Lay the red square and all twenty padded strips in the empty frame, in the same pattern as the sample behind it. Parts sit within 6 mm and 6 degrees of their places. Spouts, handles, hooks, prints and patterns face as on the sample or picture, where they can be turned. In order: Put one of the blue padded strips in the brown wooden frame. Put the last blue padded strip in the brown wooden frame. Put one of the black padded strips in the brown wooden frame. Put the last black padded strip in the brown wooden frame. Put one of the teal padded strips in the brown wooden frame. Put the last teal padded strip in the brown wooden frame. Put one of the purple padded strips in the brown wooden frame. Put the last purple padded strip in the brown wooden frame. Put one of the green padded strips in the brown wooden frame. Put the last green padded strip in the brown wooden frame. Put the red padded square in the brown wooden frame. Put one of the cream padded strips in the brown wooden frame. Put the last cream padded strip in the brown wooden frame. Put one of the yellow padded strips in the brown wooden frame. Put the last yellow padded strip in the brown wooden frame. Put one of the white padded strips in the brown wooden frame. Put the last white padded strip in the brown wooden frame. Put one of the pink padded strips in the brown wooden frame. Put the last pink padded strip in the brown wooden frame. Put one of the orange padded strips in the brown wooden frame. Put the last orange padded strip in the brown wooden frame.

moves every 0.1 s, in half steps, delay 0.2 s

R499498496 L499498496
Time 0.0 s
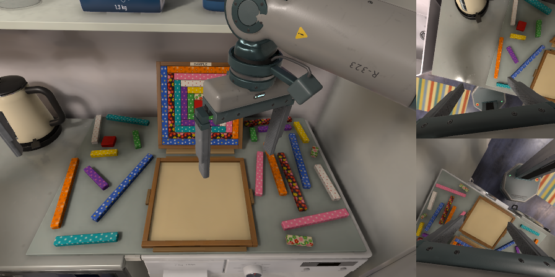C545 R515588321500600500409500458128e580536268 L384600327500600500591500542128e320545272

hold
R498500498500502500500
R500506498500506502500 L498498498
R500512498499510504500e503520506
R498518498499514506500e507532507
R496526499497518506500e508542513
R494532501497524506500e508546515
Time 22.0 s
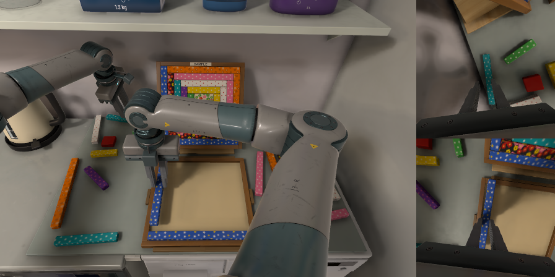C545 R468647348500600500600500502021e550580326 L424647432506596526483527405032e382577337

R497518496
R497512490
R498506486
R498502486
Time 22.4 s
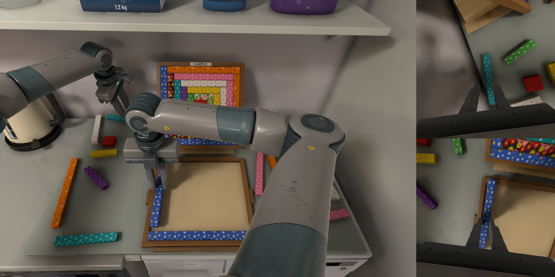C545 R467650348500600500600500502021e549582325 L424647432506596526483527405032e382577337

R499504490
R497510496
R496518498
R492516499
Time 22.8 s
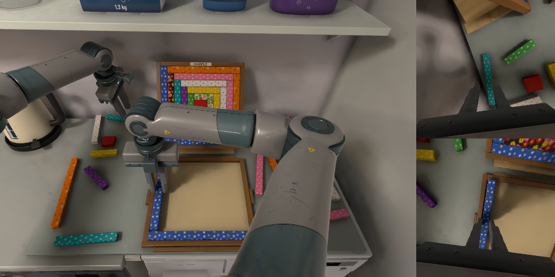C545 R467651347500600500600500503021e549582325 L424647432506596526483527405032e382577337

R492510497
hold
R494500497500500500510
R496498498500500500508
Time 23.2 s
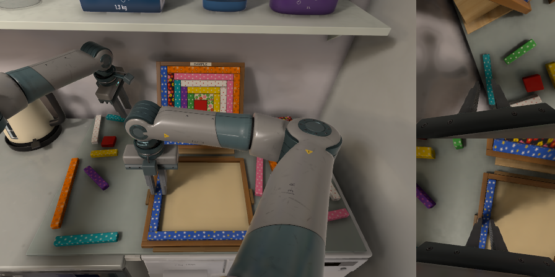C545 R466654347500600500600500502021e549584325 L424647432506596526483527405032e382577337

hold
hold
R498496498
R498486498
R500474498
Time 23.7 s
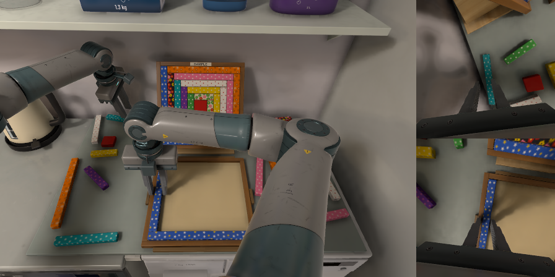C545 R466654347500600500600500502029e548584326 L424647432506596526483527405032e382577337

R508464499
R524462501500500500504
R558466505500498500500
R593470510
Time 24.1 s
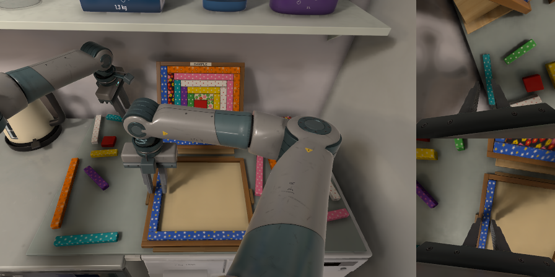C545 R467650347500600500600500502029e550581325 L424647432506596526483527405032e382577337

R627476514
R649482517500498498500e605478425
R659486519500496498500e604482417
R663490519e598484412
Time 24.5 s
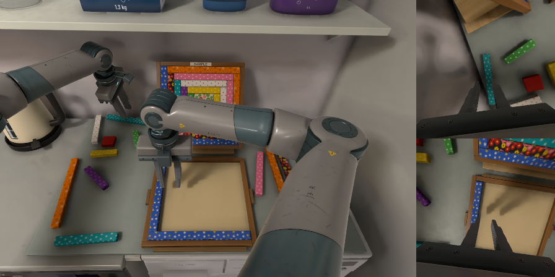C545 R481646349500600500600500503033e563578317 L424647432506596526483527405032e382577337

R663492519e590488411
R663496519500498500500e578488415
R663498519
R663498519500496500500
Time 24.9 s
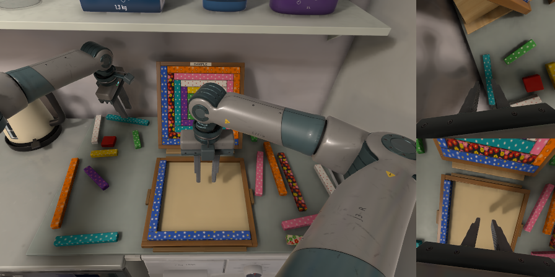C545 R508644353500600500600500505033e579576302 L424647431506596526483527405032e382577337

R663500519
R663504519500496498500
R663506519
R659510519
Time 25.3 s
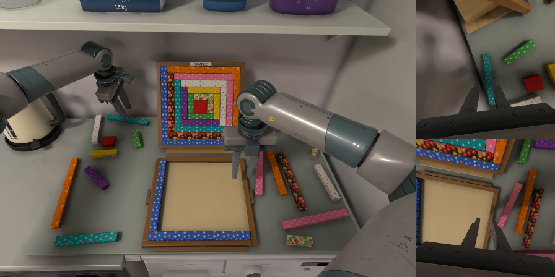C545 R534645357499600500600501507033e589575290 L424647431506596526483527405032e382577337

R645510517502498498500e521496462
R625508514e513496475
R590504510502498498500e508496485
R556502505
